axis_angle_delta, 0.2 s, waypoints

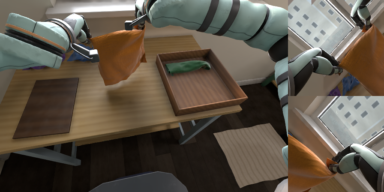R 651 -95 249, 40 3 -92, 91 8 40, 0, tips 13 31 105, 19 40 105, 3 41 106. L 582 78 249, 50 -8 -86, -85 13 -50, 0, tips 13 -35 105, 20 -42 105, 4 -38 105. Base. Camera 200 -16 492, 53 -14 -84, -18 -98 5

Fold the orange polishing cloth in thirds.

right position: 0.2 0.0 1.2; rotation: 0.28 -0.96 0.00 2.2; thumb: 0.1 1.5 -0.6; index: -0.2 -0.9 -0.4; middle: 0.1 -0.7 -0.3
left position: 2.9 0.9 1.3; rotation: 0.10 0.57 0.82 1.8; gripper: 0.0; thumb: 0.1 -1.6 -0.6; index: -0.3 0.9 -0.4; middle: 0.0 0.4 -0.2
base: 0.0 0.0 0.0
